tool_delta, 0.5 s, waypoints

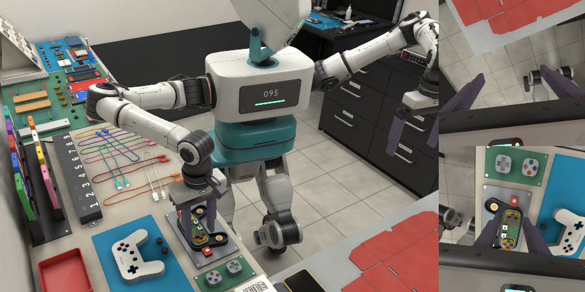R -49 710 638, 0 100 0, -87 0 -49, 51. L 540 591 842, 0 100 0, -96 0 -29, 128. Base. Camera 766, 0 57 82, 100 0 0

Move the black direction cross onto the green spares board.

R500500506500500500491 L500500500 B500500500
